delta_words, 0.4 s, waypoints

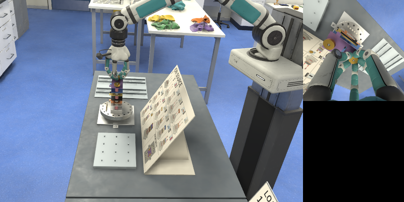R -107 601 1248, 0 100 0, 21 -1 98, 19, tips 0 -18 146, 15 -10 146, 13 12 146, -6 16 146, -17 -1 146. Base. Camera 793, 4 50 87, 100 -8 0

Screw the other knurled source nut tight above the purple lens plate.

R left 1 near 1 cw 10 close 15t500519488i477522480m476483481r507471481l531492480 B500500500
